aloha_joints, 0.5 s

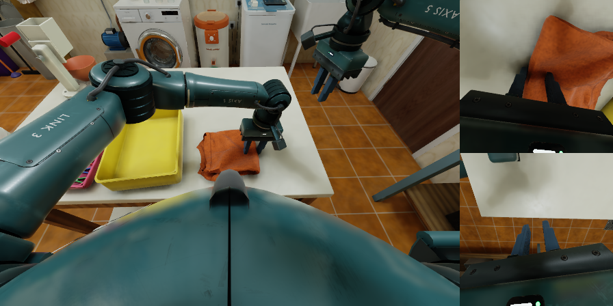R joints 103 46 -97 90 -81 91 -63, 504 -246 1064, 0 1 -100, 96 28 0, 24. L joints 84 -6 -103 70 -93 84 -97, 435 -75 896, -1 14 -99, -11 98 14, 35. Torso joints 438. Base. Head 0 55. Camera 101 0 1355, 57 0 -82, 0 -100 0
[1.460, -0.113, -1.802, 1.217, -1.619, 1.469, -1.686, 0.31, 1.790, 0.809, -1.699, 1.575, -1.413, 1.596, -1.091, 0.22, 0.438, 0.000, 0.000, 0.000, -0.002, 0.960]

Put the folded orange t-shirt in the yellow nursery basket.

[1.459, -0.088, -1.806, 1.241, -1.618, 1.469, -1.687, 0.09, 1.789, 0.807, -1.699, 1.571, -1.413, 1.597, -1.094, 0.22, 0.438, 0.000, 0.000, 0.000, -0.003, 0.959]
